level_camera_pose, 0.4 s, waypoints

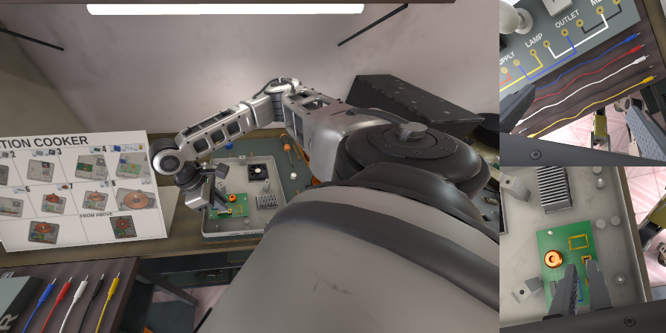R -76 410 260, 43 90 5, 11 0 -99, 13. L -468 204 -90, 0 100 0, 62 0 79, 110. Base. Head -52 45. Camera 1285, 0 71 71, 100 0 0
R481602315543590505511500401013 L383551227500600500562500579110 B500500500 E500500

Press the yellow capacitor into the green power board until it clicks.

R477597336533592521554500416041
